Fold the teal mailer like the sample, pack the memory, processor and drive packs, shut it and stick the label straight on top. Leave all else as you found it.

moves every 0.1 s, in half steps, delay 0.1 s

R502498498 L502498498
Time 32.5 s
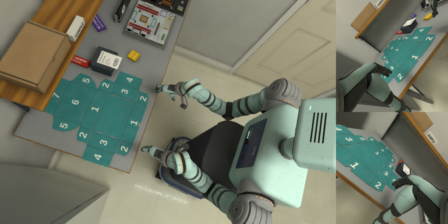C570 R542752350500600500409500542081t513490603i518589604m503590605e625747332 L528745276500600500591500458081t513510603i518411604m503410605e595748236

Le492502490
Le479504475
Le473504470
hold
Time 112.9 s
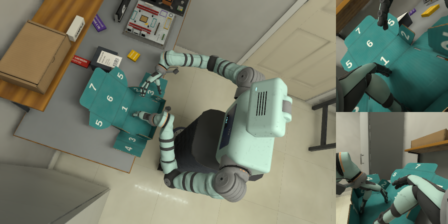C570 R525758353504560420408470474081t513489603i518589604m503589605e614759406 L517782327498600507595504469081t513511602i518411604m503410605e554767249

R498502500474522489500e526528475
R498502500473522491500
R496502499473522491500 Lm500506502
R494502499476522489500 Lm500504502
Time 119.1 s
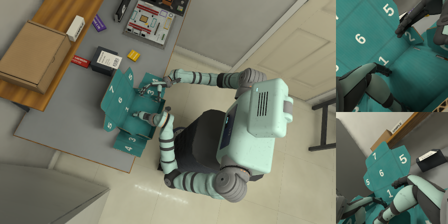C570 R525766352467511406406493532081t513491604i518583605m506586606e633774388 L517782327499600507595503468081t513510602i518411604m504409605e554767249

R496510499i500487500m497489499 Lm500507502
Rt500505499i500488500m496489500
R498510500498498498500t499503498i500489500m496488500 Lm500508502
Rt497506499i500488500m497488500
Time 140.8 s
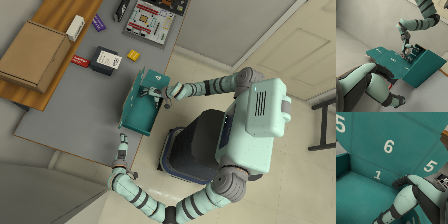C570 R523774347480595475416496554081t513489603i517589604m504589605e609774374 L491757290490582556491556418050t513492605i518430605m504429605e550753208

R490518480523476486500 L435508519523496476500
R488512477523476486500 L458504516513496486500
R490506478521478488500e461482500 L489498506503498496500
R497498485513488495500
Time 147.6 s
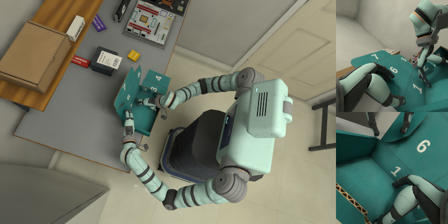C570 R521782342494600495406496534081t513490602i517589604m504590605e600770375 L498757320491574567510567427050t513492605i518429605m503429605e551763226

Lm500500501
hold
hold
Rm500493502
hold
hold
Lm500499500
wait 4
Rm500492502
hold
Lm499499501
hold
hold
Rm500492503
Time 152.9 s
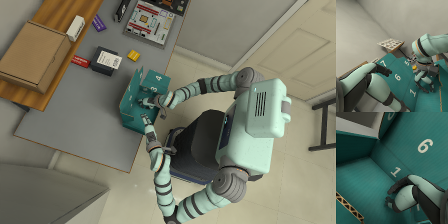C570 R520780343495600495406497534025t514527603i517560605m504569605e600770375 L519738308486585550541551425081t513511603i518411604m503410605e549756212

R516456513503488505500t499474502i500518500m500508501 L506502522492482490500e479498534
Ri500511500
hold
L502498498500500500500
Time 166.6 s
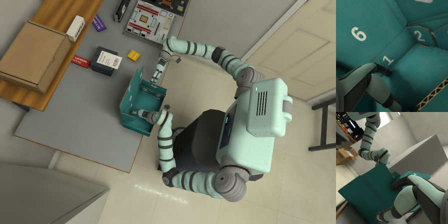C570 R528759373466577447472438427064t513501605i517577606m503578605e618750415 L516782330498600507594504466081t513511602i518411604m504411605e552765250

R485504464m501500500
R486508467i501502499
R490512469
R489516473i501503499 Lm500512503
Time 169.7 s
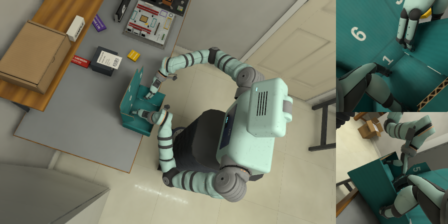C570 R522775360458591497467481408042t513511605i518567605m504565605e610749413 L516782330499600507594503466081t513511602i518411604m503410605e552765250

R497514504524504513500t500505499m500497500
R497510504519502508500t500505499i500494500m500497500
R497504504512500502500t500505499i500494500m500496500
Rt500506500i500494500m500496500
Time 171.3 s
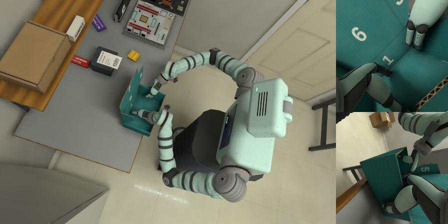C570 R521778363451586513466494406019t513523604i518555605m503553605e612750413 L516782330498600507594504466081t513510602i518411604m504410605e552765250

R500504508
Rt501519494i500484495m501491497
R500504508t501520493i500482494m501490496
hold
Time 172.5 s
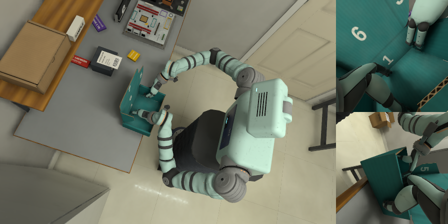C570 R521778363451586512466494406017t514525604i520555605m504554605e613750413 L516782330499600507594504466081t513511602i518411604m504410605e552765250

R501502504t500508497i500493498m500496498
R498500500t500499500i502502500m500502500
R497500495t500497500i502503500m500503500
R497500493t500497500i502504500m500503500 Lt498495501m500514503
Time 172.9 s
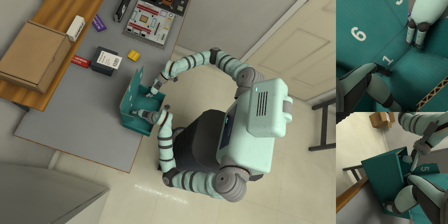C570 R521778364451586513466494406017t514525604i520555605m503554604e612750413 L516782330499600507594504466081t512511602i518411604m503410605e552765250

R498498491t500497500i501503500m500503500
R497498493t500496500i501504500m500505500 Lm500514503
R497498493t500497500i501504500
Rm500502500 Lt499495501
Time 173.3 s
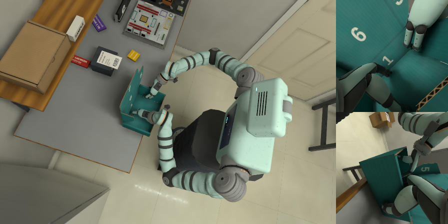C570 R521778362451586513466494406028t513519604i521561605m503559605e612750413 L516782330498600507594504466081t512510602i518411604m503410605e552765250

Lm501514503
Ri497500500m500501500
Rt500508499i496495499m500499500
Rt500514497i496490498m500496499 Lt499496501
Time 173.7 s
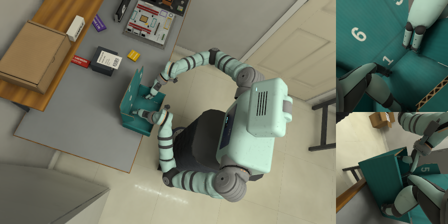C570 R521778362451586513466494406031t513518604i519563605m503560605e611750413 L516782330498600507594504466081t512510602i518411604m503410606e552765250

Lm501514502
Rt500513497 Lt500496501
R498500498t501520494i500491498m500496499 Lm501514502
R498502498t502526490i500487496m500495498
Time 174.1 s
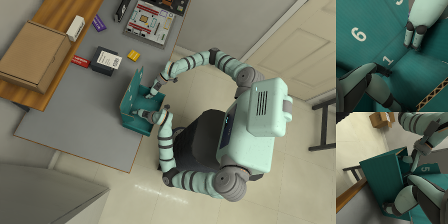C570 R521778363451586513466495406022t513522603i517556604m503556604e611750413 L516782330498600507594504466081t512511602i518411604m503411605e552765250

R500500500t503529488i500486495m500494498
R500500500t503530487i500484495m500494498
R500500500t503531486i499482494m501491498
R500500500t503531485i499481493
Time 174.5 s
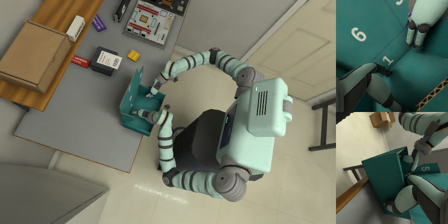C570 R521778364451586513466494406014t513527603i518554604m503553603e612750413 L516782330498600507594504466081t512511602i518411604m503411605e552765250

R500500500i499481492m501490497
R500500500i499483493
R500500500t503529485i499485494m500491497 Lt500495501
Lt501495501
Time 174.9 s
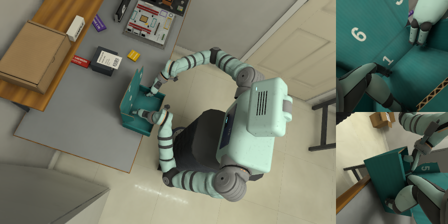C570 R522778365451586513466494406004t513532602i517548602m504549602e613750414 L516782330498600507594504466081t512511602i518411604m503411605e552765250

Ri500485494m500491497
Rm500491496 Lm501513502
Ri497486494 Lm501513502
Lm501513501
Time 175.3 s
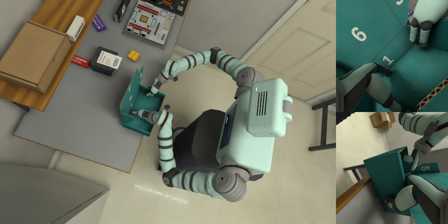C570 R522778365451586513466494406003t513532602i521547603m504548603e613750414 L516782330498600507594504466081t513510602i518411604m504411605e552765250

hold
R498500498
Ri500485492
hold
Rt503524488i500487494m500492496 Lm501513502
R498502498498500500500t502520491i500491497m500494497
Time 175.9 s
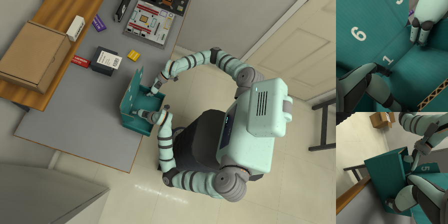C570 R522778365451586513466494406003t512532602i517548603m504548603e613750414 L516782330499600507594503466081t513510602i518411604m504410605e552765250

R498506500496500501500t501517493i500493498m500495498
R498510500t501515494i500495498m500496498
R498514498t501513495i500496498
R498518498t501512496 Lm500513503
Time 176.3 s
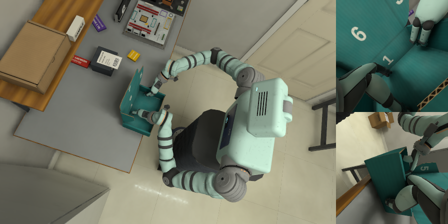C570 R522779365450586511466492406004t511532602i518548604m504549603e614750414 L516782330499600507594503466081t513510602i518411604m504410605e552765250

R496520497t502511497i500496499
R496520499t504510497i500497499m500496498
R496522499
R496524499t505511496i499495498m500498500
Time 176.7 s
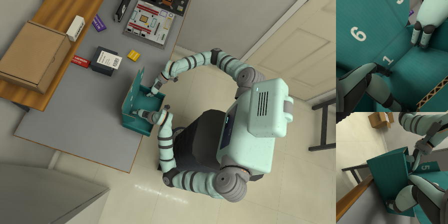C570 R522780365450586511466492406005t509531603i518548604m503549603e614751413 L516782330499600507594504466081t513510603i518411604m503410605e552765250

R496526499 Lm501514502
R496526499
Ri499496499 Lm501515502
R496524501
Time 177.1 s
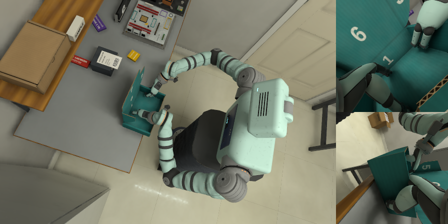C570 R522781364451587511465492406005t509531603i518548603m503549603e614751413 L516782330499600507594504466081t513509603i518411604m504409605e552765250

Rm500499500 Lm500515502
hold
hold
Lm500516502
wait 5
Lm500517501
hold
hold
hold
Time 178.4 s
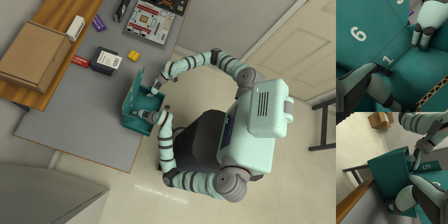C570 R522781364452587511465492407005t509531602i517548604m503549604e614751413 L516782330499600507594503466081t513509603i518411604m504412605e552765250

R498510500500500502500t506515495i500494498m500497499 L487500503500500498500m500513502
R496498499500500500500t507525488i500487494m501493497 L474482507502500500500m499511502
R491496496t508529485i500484492m501492496 L474480505t500501501m499506502
R485498493t507530484i499482491m501489495 L482488496t499504500m500492500
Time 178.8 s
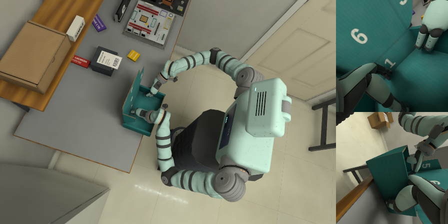C570 R521781365453588511465492407004t509532602i518548604m504549604e613750413 L512780331499600508594504466076t513506603i518411604m503424607e551764251

R482498490i500481491 L482492490500498500500m500487499
R474498489500498502500t507523489i502485494m500491497 L474494487m500488498
R460498486500496502500t506520491i501488495m499492497 L462498484500498500500t500501500m500491498e476484487
R452498484t506524488i500485493m499491496 L454500485500496500500m500494498e475480485
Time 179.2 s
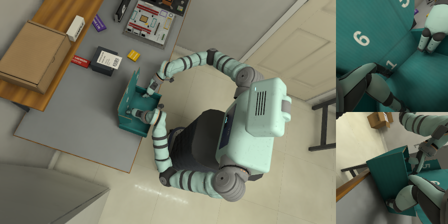C570 R516780363452587510466492406004t510532603i518548604m504549605e609751412 L507779329499600507594504467081t512510603i518411604m503413606e548763251

R450500486502496500500t506527486i498483492m500490495 L452500484m500495499
R454500487t507530483i498481490m501489494 L456498485502498500500
R460500486500498502500 L462498486
R467500489m500490495 L467498489500498502500m500498499
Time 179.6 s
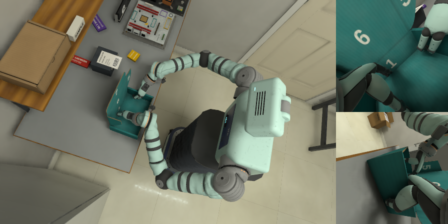C570 R505780360452587510468493406003t511532603i520547604m504548604e599750407 L496779326499600508595504469081t513511603i518411604m503409605e543759248

R475500493500498500500 L477500491m500499499
R483500492 L483500492500498500500
R493500496500498502500
Lm500499500
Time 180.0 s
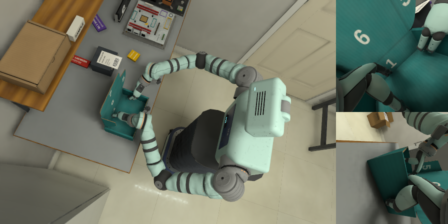C570 R499781358452587509469493405003t510532603i518548604m503548604e593749403 L491779325498600508595504470081t513511603i518411604m503409605e541757247

Lm501500500
Lm500501500
hold
Lm500501501
L502498500
L502500502
hold
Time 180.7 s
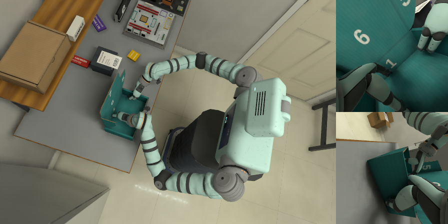C570 R499780358451587509469492405003t510532603i518548604m503549604e593749403 L491779325498600508595504470081t513511603i518411604m504410605e541757247

hold
hold
B504500500
B515500500
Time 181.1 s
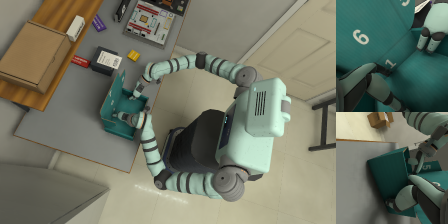C570 R499780359451587509469492405003t510532603i518548604m503549605e592749403 L491779325498600508595504470081t513511603i518411604m504410606e541757248

R498500500 B529500500
B540500500
Lm499500499 B545500499
B543500499
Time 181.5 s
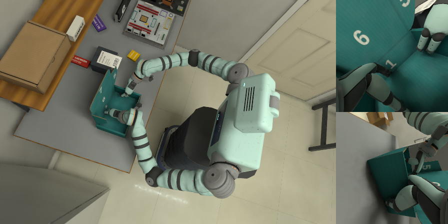C570 R486781363451587509469492405003t510532603i518548604m503549605e582749406 L478780329498600508595504470081t513511603i518411604m504411606e530756251

B534500500
Lm500498500 B521500500
L511490496
hold
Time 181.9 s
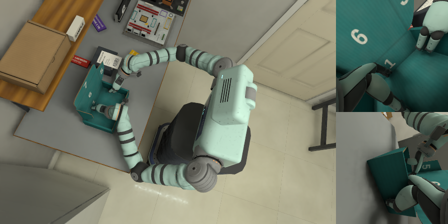C570 R473781367452587509469492405003t510532603i518548604m503549605e568749412 L465780334499600508595504470081t513511603i518411604m503411605e516757256

hold
hold
hold
hold
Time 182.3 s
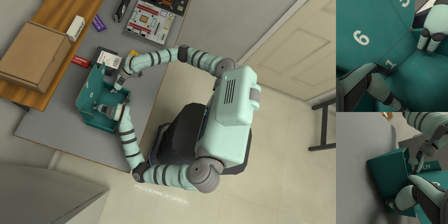C570 R474780367451587509469492405003t510532603i518548604m503549605e568749411 L466779333498600508595504470081t513511603i518411604m503411605e516757256

hold
hold
R502494498500500500500t503519492i499489495m500493497 L512492492500502498500
R502492498t501503499i500498499m500499499 L521488488499504496500
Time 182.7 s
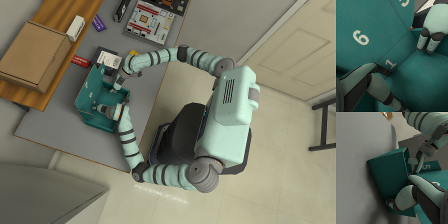C570 R474780367452587509469492405003t510532603i518548604m503549605e568749411 L466779333498600508595504470081t513511603i518411604m503410605e516757256

R502492498t500499500i500501500m500501500 L516490491
R502490498t500499500i500501500m500501500
R502486498t500499500i500502500m500502500
R502480498t500498500i500502500m500502500
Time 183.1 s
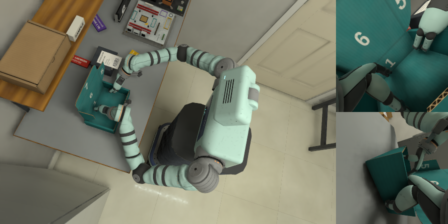C570 R474779367452587509469492405008t510529603i519549604m503550605e568748412 L469778332500600507595502468081t513511603i518411604m503410605e517758254

R502462500t501492500i500508501m500507500
R502442500t502485500i500514501m500512500
R502434498t502482501i499519501m500516500
R502432500498500500500t502486501m500514500
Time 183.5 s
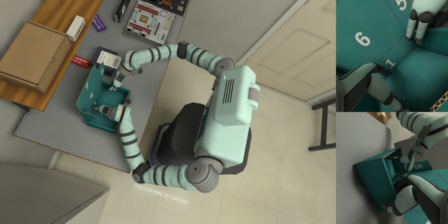C570 R474770367451587509469492405027t511520604i519560605m503559605e566745414 L469778332500600507595502468081t513511603i518411604m503410605e517758255

R503438515490502498500i499507500
R507450534482502498500t501496500
R510466549472504496500
R512482562466506495500
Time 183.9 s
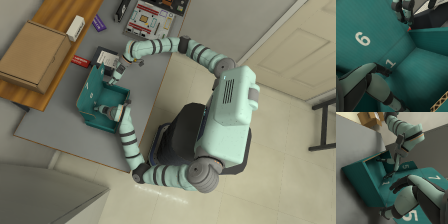C570 R475757373453588498466480408049t512509604i518570605m503571605e568739420 L469778332500600507595502468081t513511603i518411604m503410605e517758255

R509490565464506495500
R506492562464506495500
R500492559464506495500
R496494552464506497500
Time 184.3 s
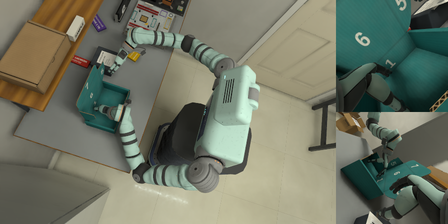C570 R476756386456587478462460417049t512508604i518570605m503571605e573740422 L469778332500600507595502468081t513511603i518411604m503410605e517758255

R483496542464506497500i500501500
R469496530464506495500
R457494522464506495500
R452494515468506496500
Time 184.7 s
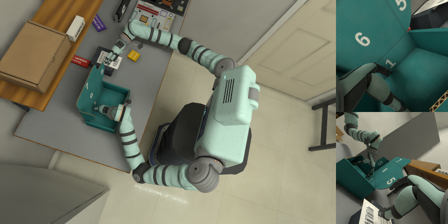C570 R471755394458579456457440433050t513508604i518571605m503571605e570742419 L469778332500600507595502468081t513511603i518411604m503410605e517758255

R471494504482504496500
R493496496494502499500
R502496498500502500500
hold
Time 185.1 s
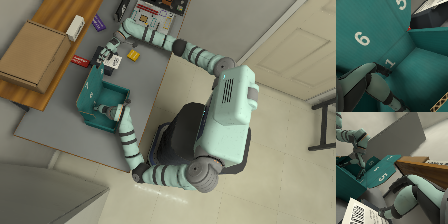C570 R465755395458574447454433442050t513508604i518571605m503571605e562740414 L469778332500600507595502468081t513511603i518411604m503410605e517758255

hold
hold
R503496496
R505494495 L500496498
hold
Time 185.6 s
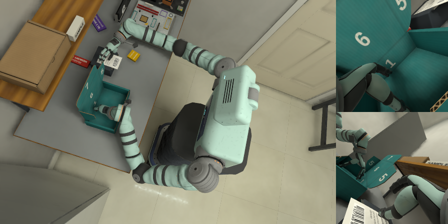C570 R465755395458574447454433442050t513508604i518571605m503571605e562740414 L469778332500600507595502468081t513511603i518411604m503410605e517758255

hold
hold
R496494481500498500500 L505510497500496500500
R489490465500496500500 L507524497500494500500
